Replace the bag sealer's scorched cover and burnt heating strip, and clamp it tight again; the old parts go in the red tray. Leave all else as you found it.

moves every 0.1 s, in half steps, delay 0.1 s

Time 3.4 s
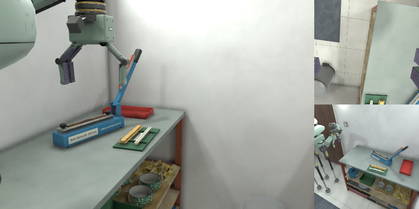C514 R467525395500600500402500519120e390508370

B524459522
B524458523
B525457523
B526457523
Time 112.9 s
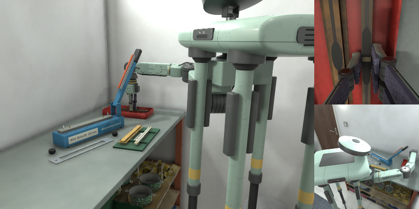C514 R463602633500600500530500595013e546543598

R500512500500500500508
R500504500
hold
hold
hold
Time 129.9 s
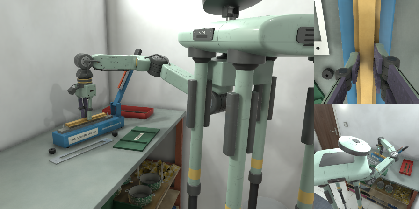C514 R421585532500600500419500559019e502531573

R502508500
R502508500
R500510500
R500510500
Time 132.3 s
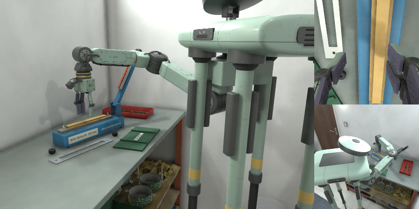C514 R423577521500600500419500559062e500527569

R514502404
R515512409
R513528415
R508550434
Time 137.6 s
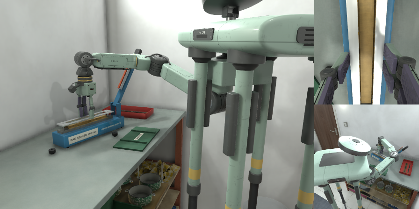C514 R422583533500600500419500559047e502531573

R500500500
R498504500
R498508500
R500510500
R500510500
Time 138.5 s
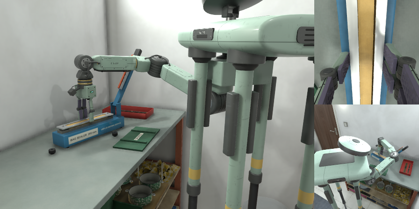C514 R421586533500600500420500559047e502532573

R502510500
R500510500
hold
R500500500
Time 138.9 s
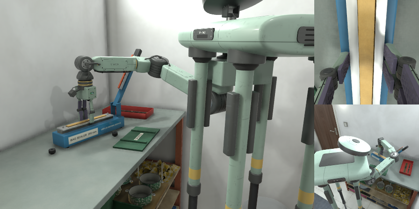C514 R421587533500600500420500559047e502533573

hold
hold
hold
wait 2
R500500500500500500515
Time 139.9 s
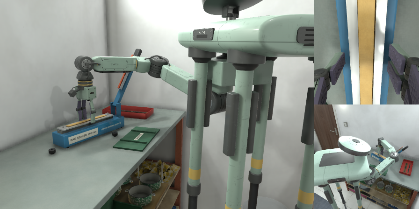C514 R421587533500600500420500559062e502533573

hold
R500488500
R500466500
R514454501500490500478
R536454503500472500500
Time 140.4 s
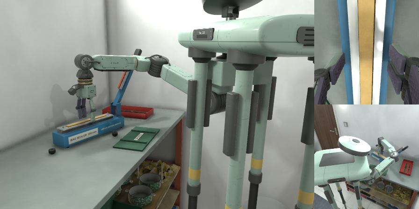C514 R421584533500600500419500559062e502531573

R565468504500450500500
R590486504500432500500
R593500507498420500500
R585508507499412498500
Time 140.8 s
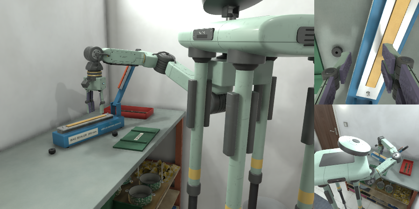C514 R435577533499600500404499528040e511529579

R565530504500424498500
R551560502500446498500
R532570502500466498500
R514558501499484498500
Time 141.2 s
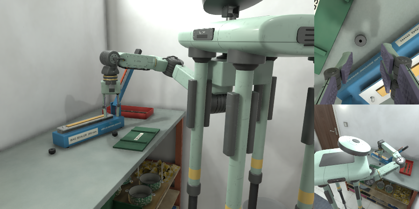C514 R450584534499600500404499474040e522536588

R502536499499494498500
R500518498
R500504500
hold
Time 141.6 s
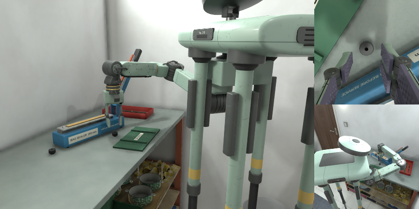C514 R452593534500600500406500466040e522541590

hold
R500512500
R500528500
R500538500
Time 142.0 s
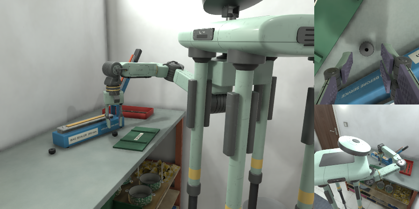C514 R452595534500600500406500466040e522541590

R500540500
R502536500
R502526500
R500514500501500502500
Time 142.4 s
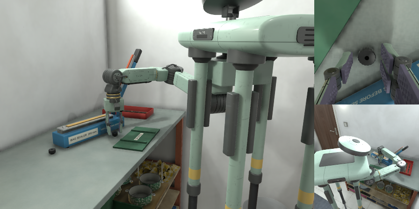C514 R452602535501600500406500466040e522545591

hold
R500500500
R500500500500502500477
hold
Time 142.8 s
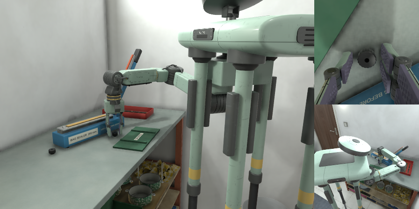C514 R452604534500600500406500466040e522546591

hold
hold
hold
hold
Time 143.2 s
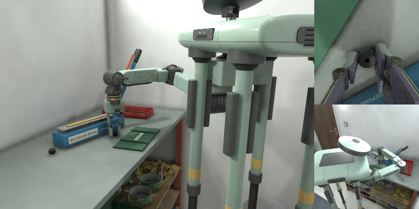C514 R452604534500600500406500467024e522546591

hold
R500500500500500500490
hold
hold
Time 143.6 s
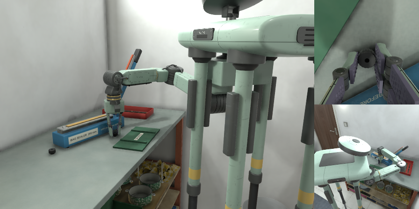C514 R452604534500600500406500467024e522546591

hold
hold
R500478500
R500452500500496500500
R500422502500482500500
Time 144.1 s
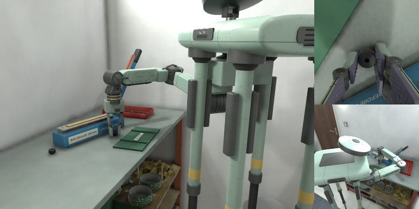C514 R452602534500600500406500467024e522545591

R496406507500464498500
R487408526500446498500
R476424546500432498500e500472492
R464452569500420500500e503478495
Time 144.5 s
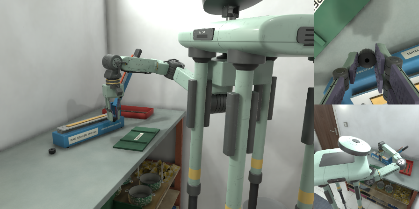C514 R451584537500600500417500445024e523538589

R457480580500418500500e500500500
R460496577500424500500e500492498
R468506560500440500500e502492499
R480516538501466502500
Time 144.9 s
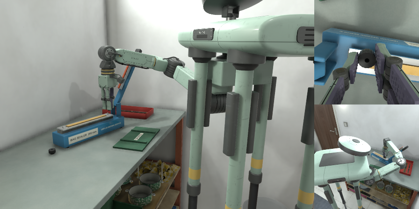C514 R443577552501600499462499408024e523535589

R489528520
R496522509
hold
hold
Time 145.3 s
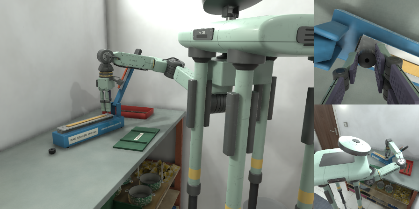C514 R440581558500600499476499403024e523537589

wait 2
R500502498
R500506498
R500508500
R502508500500500498500
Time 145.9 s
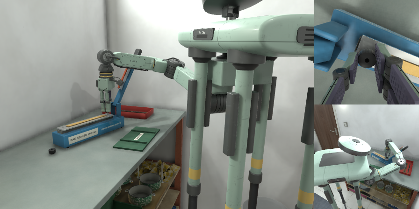C514 R440582558500600500476500403024e523537589

R502508500
R500508500
R500508500
R500508500
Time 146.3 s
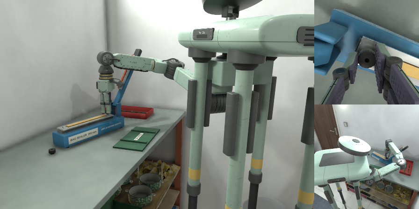C514 R440583558500600500476500403024e523538590

R500510500
R500500500
hold
hold
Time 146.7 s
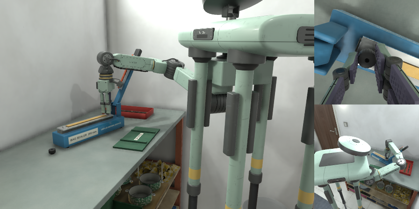C514 R440583558501600500476500403024e523538590

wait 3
R500502500502504500500
R500502500502516500500
R500502500502534500500
R500502500502566499500
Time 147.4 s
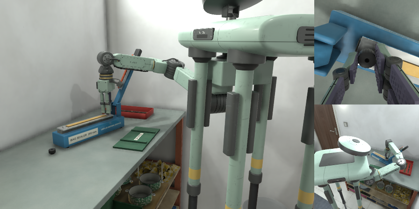C514 R440583558500600500471500404024e523538590

R500502500502596499500
R500502498502610500500
R500502498502610500500
R500502498502612500500
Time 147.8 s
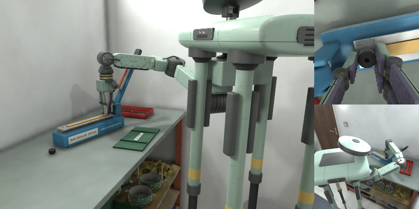C514 R440583558500600500420500440024e524534589

R500502498500608500500
R500502498500612500500
R500502498500612500500e500498500
R500502498500610500500
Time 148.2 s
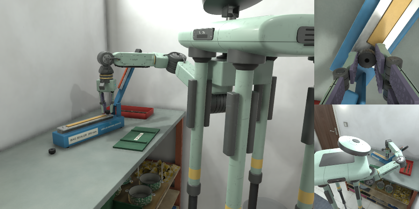C514 R440584558500600500402500521024e525528587

R499504498500608500500e498502500
R498504500500610500500e498508501
R498504500500610500500
R500504500502610500500e500506502
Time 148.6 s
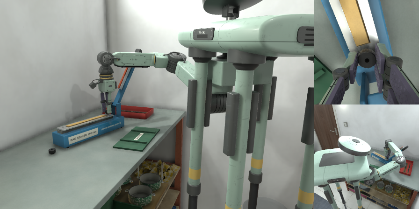C514 R440584558501600500450500587024e525529587

R500504500502612500500
R500504500500610500500e500496498
R500504500502608500500e499510504
R500504500502610500500
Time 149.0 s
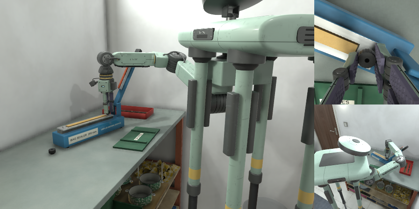C514 R440584558500600500531500595024e525528587

R500504500500600500512e500494498
R500504500500548500500e498508501
R500502500500488500500
R500498500500434500500
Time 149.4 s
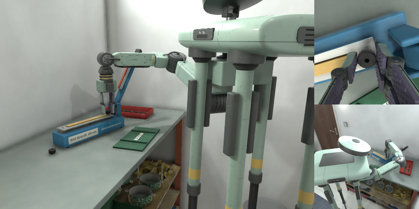C514 R440584558500600500582500558030e525529587

R500498500500398500500
R500500500500382500500
R500500500500382500500
R500500500500382500500
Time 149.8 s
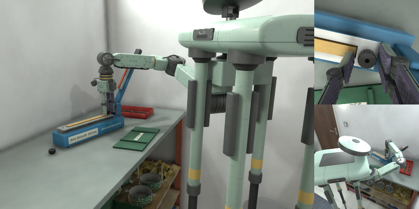C514 R440584558500600500529500596036e524534589

R500500500500382500500
R500500500500382500500
R500500500500380500500
R500500500500382498500e502498500
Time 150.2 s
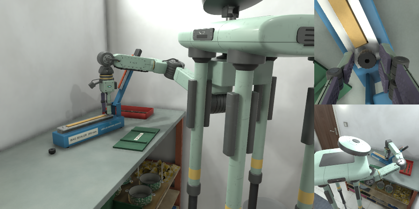C514 R440584558500600500444500583036e523539590

R500500500500382498500
R500500500500382500500
R500502502498384500500e502492499
R500500502500382500500
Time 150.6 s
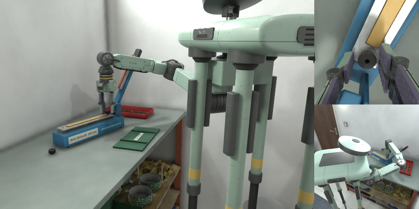C514 R440584558500600500400500508036e522540590

R500498500500382500500
R500500500500384500500e498500500
R500500502500394500481e503482497
R500500500500446500500
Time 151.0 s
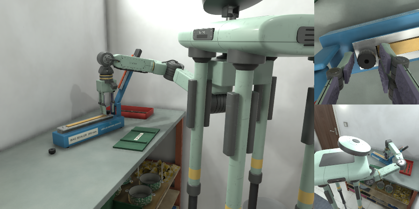C514 R440584558500600500430500428036e522540590

R500500500500510500500
R500500500500566500500
R500500500500602500500
R500500500500614500500
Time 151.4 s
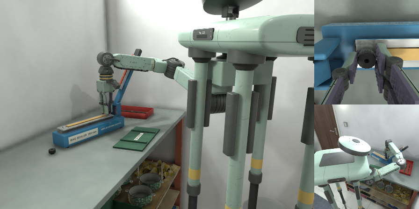C514 R440584558500600500432500427025e523537589

R500500500500618500500
R500500498500618500490
R500500498500620500500
R500500498502620500500e503486497
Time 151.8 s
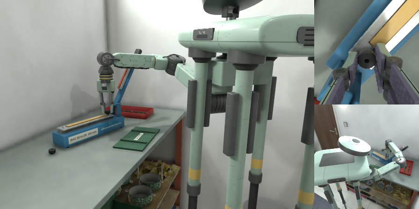C514 R440584558501600500400501505024e524531588

R500500498502616500500e502498500
R500500498500616500500
R500500498500618500500e500502500
R500500500502618500500
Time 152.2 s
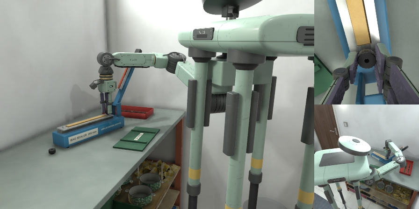C514 R440584558501600500442500581024e525528587

R500500500502616500500e500500500
R500500500502616500500e500506502
R500500500502620500500
R500500500502618500500e498500500
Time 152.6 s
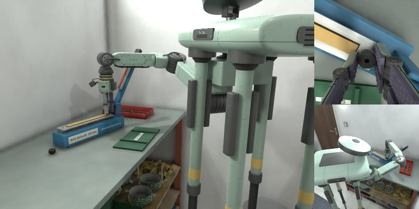C514 R440584558501600500526500596024e525529587

R500500500502608500500
R500500500502570500500e498500500
hold
hold
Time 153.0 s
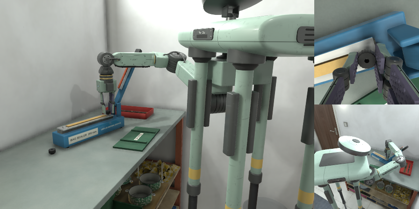C514 R440584558500600500584500554024e525529587

R500500500500500498500
hold
hold
R500500500500484500512
R500498500500464500500
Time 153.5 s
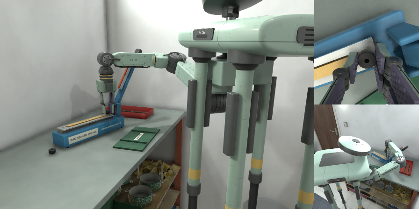C514 R440584558500600500582500557024e525529588

R500498500502430499500
R500500500500400498500
R500502500500384500500
R500500500500382500500
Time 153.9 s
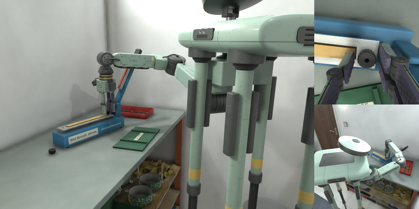C514 R440584558500600500540500592036e524532588

R502500500500382500500
R500500498500382500500
R500500500500382498500
R500500500500384498500
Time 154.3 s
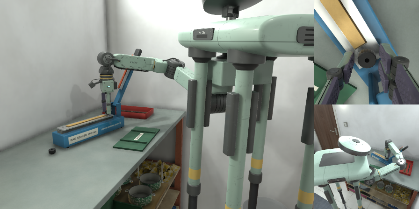C514 R440584558500600500454500589036e523537590

R500500500500382500500e500498500
R500502500500384500500
R500500500500384500500
R500500500500380498500e496504499
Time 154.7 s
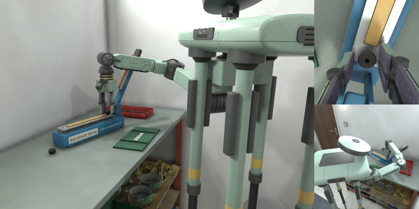C514 R440584558500600501402500520036e523539590

R500500500500382498500e503484497
R500500500500382500500
R500500502498384500500
R500500502499394498481e500494498
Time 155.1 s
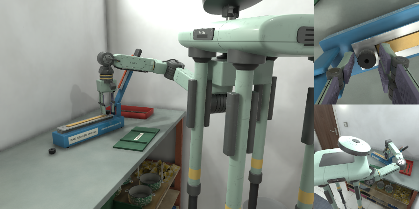C514 R440584558500600500423500436036e523539590

R500500500500446500500e503474495
R500498500502510500500
R500500500500566500500
R500502500500602500500
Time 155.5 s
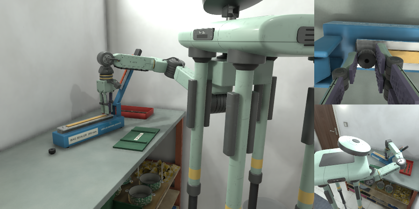C514 R440584558500600501439501421025e523537589

R500502500500614500500
R500502500500618500500
R500502500502618500490
R500502500502618500500
